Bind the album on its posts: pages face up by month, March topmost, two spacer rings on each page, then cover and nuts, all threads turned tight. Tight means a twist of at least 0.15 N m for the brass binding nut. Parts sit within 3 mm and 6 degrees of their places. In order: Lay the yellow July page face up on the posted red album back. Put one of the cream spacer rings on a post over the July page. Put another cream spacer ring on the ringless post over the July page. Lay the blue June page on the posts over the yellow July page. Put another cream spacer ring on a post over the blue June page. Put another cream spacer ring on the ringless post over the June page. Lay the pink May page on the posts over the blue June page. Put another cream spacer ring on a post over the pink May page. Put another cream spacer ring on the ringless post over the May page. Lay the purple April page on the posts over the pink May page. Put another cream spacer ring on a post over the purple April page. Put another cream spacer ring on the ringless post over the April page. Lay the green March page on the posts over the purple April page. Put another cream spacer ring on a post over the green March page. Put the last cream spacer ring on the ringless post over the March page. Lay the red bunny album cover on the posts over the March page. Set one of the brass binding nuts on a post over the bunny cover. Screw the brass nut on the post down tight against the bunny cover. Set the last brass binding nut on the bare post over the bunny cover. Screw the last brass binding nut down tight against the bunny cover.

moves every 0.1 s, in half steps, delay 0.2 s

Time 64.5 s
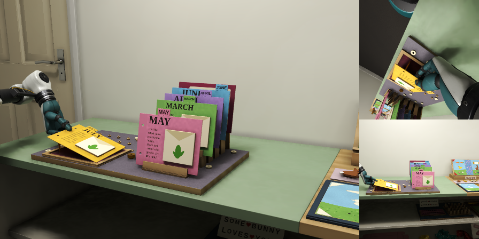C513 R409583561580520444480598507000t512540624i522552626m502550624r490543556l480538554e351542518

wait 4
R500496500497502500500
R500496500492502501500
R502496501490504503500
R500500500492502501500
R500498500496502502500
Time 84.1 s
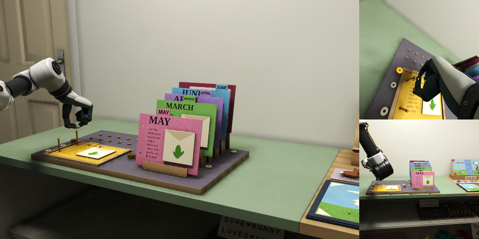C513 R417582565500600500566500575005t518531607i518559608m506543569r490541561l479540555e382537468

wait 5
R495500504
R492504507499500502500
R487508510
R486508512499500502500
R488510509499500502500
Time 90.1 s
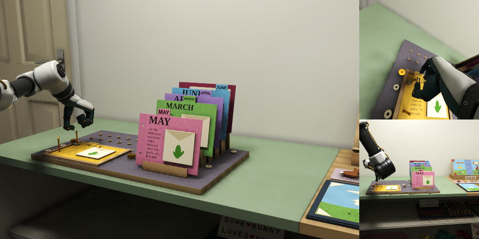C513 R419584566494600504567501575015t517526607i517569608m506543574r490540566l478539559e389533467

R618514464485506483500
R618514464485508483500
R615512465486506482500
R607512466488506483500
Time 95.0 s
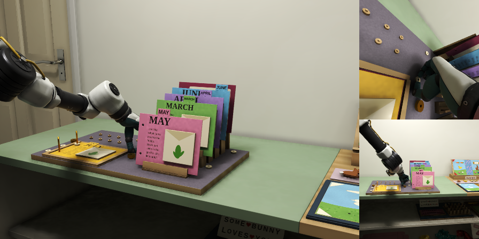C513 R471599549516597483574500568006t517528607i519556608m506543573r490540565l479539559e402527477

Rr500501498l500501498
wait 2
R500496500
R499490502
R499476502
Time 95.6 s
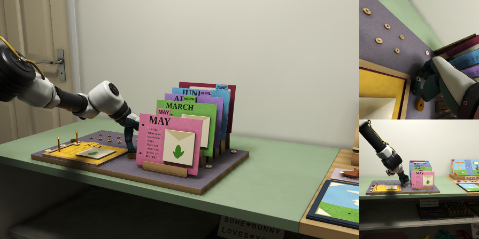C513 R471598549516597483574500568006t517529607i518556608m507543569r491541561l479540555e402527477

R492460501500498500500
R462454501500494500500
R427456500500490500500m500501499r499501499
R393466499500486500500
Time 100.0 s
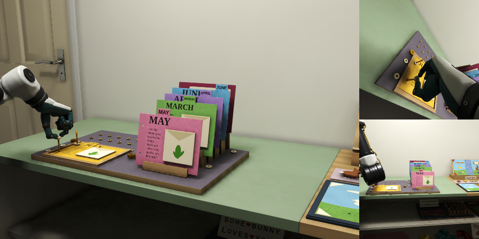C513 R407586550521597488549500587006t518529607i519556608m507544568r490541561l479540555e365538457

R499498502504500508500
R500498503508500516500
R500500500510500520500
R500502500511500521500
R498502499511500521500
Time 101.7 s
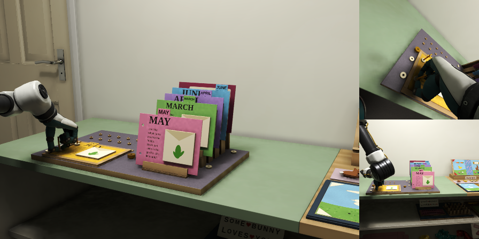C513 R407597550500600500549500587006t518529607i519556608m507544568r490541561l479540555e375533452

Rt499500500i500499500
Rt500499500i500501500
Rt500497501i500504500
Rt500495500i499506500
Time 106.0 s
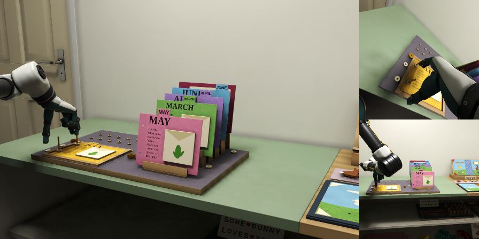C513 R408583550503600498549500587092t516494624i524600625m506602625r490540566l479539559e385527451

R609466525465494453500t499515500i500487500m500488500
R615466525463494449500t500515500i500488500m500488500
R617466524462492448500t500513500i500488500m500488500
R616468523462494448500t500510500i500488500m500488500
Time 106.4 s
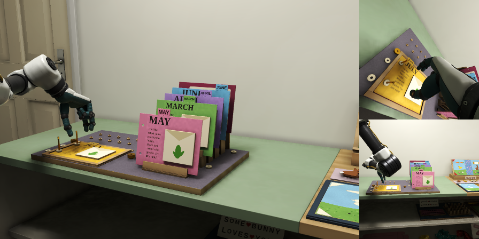C513 R427578553528594480546505588056t515513624i524581625m506586625r490540566l479539559e390531464

R617468524462494448500t500508500i500488500m500488500
R617468524462494448500t500509500i500489500m500488500
R619470523462492448500t500508500i500495500m500488500
R617470522464492448500t500503500i500496500m500495500
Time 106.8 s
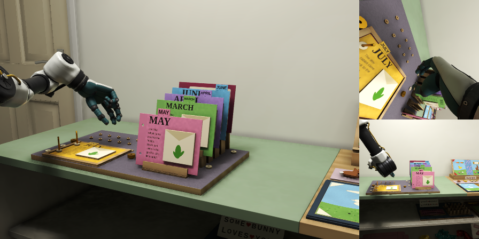C513 R451571556557572460546512588029t515525624i524567625m506571625r490540566l479539559e391535480

R607474519466492452500t500503500m500496500
R595476517470492457500t501505498i499495499m500498499r500500499
R577482514474494465500t500502500i500499500m500498500r500501500
R561486512481494473500t501505499i500497499m500497499r500500499
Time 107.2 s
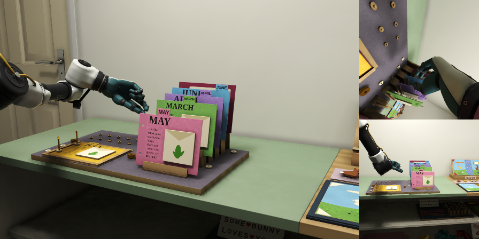C513 R474565560577539450547518586016t515531624i524562625m506563625r490540566l479539559e393534493

R540490508486496482500t500497501i500501500m500501500r500500501
R525490504493496487500t500498500i500501500m500500501
R512494501i500502501m500501501
R503496500500498497500
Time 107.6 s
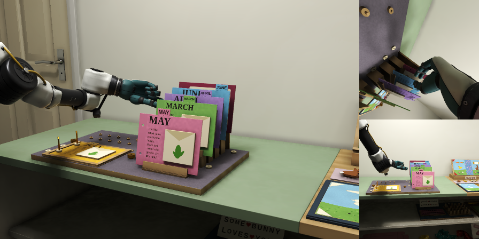C513 R486562561583519448548521585012t515534624i524560625m506561625r490540566l479539559e395533499

R498496499498500499500
hold
Rt500500501
hold
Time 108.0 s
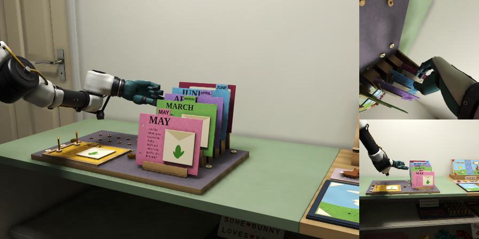C513 R487562562584517449548521585015t515532624i524561626m506562626r490540566l479539559e395533500

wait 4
R502498497
R508498493
R517500488
R523500483
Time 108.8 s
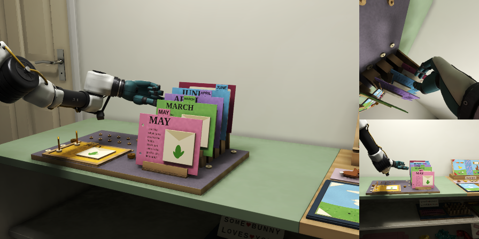C513 R488562561584517449548521585015t515532625i524561626m506562626r490540566l479539559e395532499

R527502481
R525502481
R517500488
R510498493
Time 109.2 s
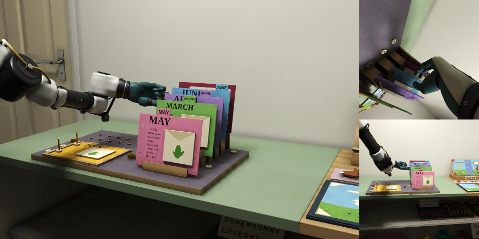C513 R493563558584517449548521585015t515532625i524561626m506562626r490540566l479539559e398531498

R502496497
hold
R498496499
hold
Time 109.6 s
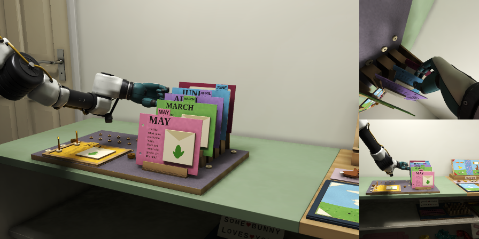C513 R494563557584517449548521585015t515532625i524561626m506562626r490540566l479539559e398530498

hold
Rt500506500i500494500m500494500
hold
Rt500506500i500493500m500494500
Rt500506499i500493499m500494499
Rt500506500m500494500
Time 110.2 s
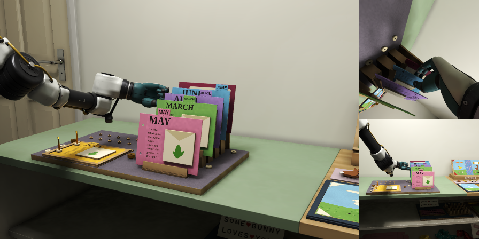C513 R494563557584517449548521585005t515537625i524556626m506557626r490540566l479539559e399530498

Rt500506498m500497499r500500499
Rt502517493i498492496m499494496r500500497l500500498
Rt503526487i496488494m499490493
Rt503527487i496487494m499489493r500500497l501500497
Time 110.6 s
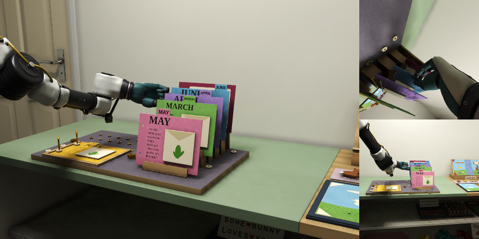C513 R494563557584517449548521585000t515539625i525553626m506553626r490540566l479539559e399530498

Ri496486494m499488494r500500497
Rr500500497l501501498
Rr500500497l500500498
Rr500500497l500500498
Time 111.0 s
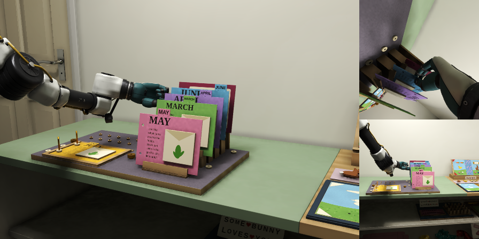C513 R494563557584517449548521585000t515541624i524553625m506552625r490540562l479539556e399530498

hold
Rr500501497l500501498
hold
hold
R497494498r500501499l500501498
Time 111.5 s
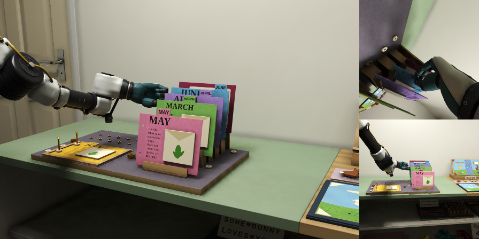C513 R494563557584517449548521585000t515541624i523553625m506552625r490540558l479540553e399530498

hold
R497494498
Rr499501499
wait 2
R498492499
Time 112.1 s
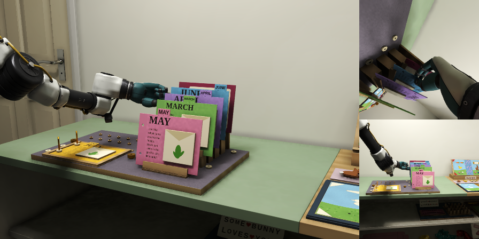C513 R494563557584517449548521585000t515541624i523553625m506552625r490542556l478541551e399530498

R499486502
R498476503
R493468510
R478464519
R461464528
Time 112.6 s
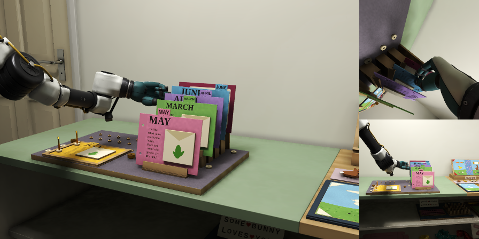C513 R494561557584517449548521585000t515541624i523553625m506552625r490542556l478541551e399530497

R440466539
R424468547
R414470553
R410472555
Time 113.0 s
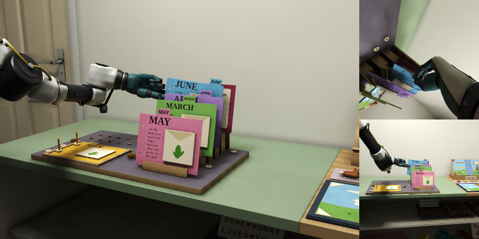C513 R486555563584517449548521585000t515541624i523552625m506552625r490542556l478541551e395532500

R407474555
R405480555500500500500
R401486553
R401490550496500502500t503525488m499488492r500501499
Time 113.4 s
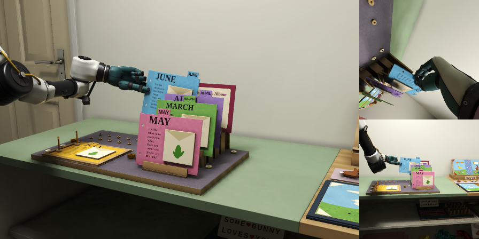C513 R470550573584517449548521585000t515541624i523552625m506553625r490542556l478541551e385537507

R406496537487500507500
R416504521477498513500
R427514500466496522500
R435520483458494528500
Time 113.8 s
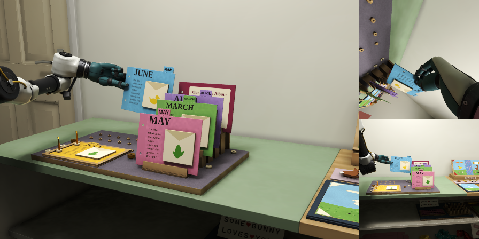C513 R451549582584517448547527584000t514541624i523552625m502552624r490543556l478541551e372540515

R441524472450494532500
R444524467448494536500
R443528466445494536500
R440532464446494534500
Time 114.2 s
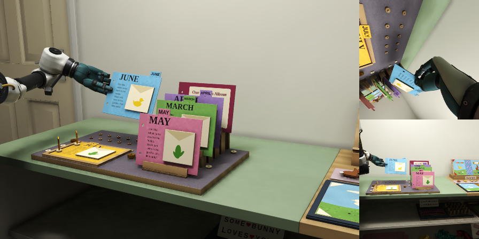C513 R439554579582518446536558574000t514541624i523552625m502551624r490543556l478541551e365541517

R434540462446494534500
R430546459448494536500t502526488m503489494
R427556457448494536500
R424564454446496534500
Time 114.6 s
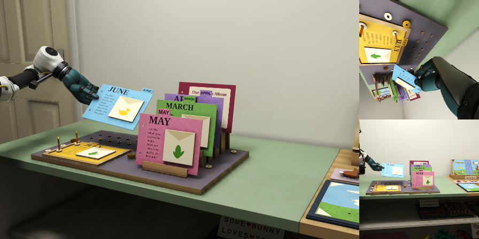C513 R428561572581518444515586549000t514541624i523552625m502551624r490543556l478541551e359541519

R426566456450496532500
R432562461457496527500
R453552472471496518500
R477538487486498509500
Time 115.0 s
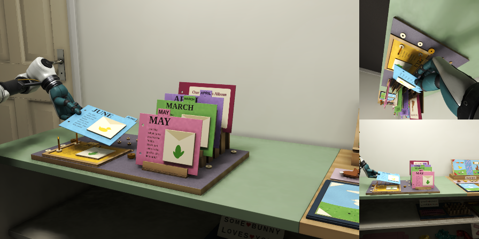C513 R414573564579516441493598517000t514541624i523552625m502551624r490543556l478541551e352541519

R495518496
hold
Rt501526488i497485493
hold
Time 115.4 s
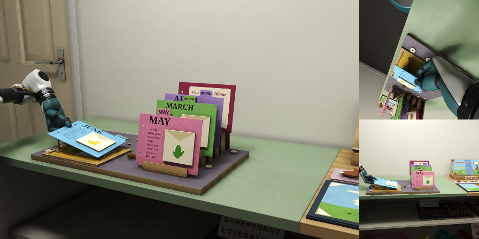C513 R409581562579515440486599507000t514540624i523552625m502551624r490543556l478541551e351541520

hold
Rl501498502
Ri493489495m503488493
Rt503527488
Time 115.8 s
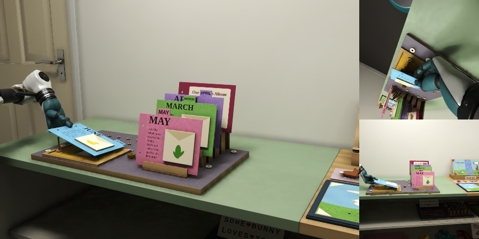C513 R409580562579515440486599507000t513539624i527549624m502552624r490543556l478541551e351541519

Rl502499502
Ri496489495l502499502
Rt504527487
hold
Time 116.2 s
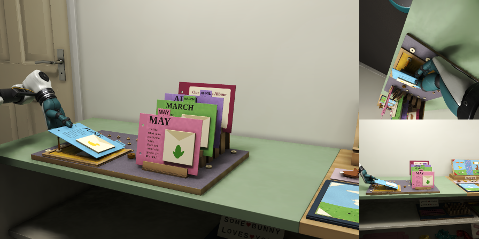C513 R410580562579515440486599507000t513540624i524550625m505552624r490543556l479539553e351541519

hold
hold
R498500499500502497500
R498502499500502493500
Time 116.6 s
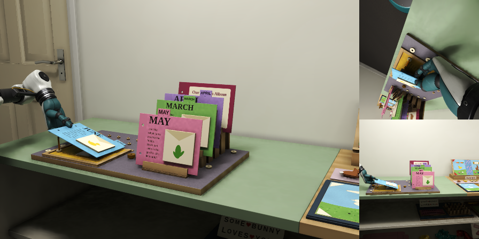C513 R410580562579515440487599507000t513540624i525550625m505552624r490543556l480538554e351541519

R498508499501504488500
R497512498501506486500
R497514498501506486500
R497512498500504487500
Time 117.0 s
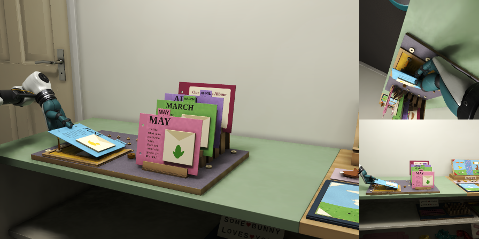C513 R410582561578512439492599508000t513540624i525550625m505552624r490543556l480538554e351541520

hold
hold
hold
R498498499
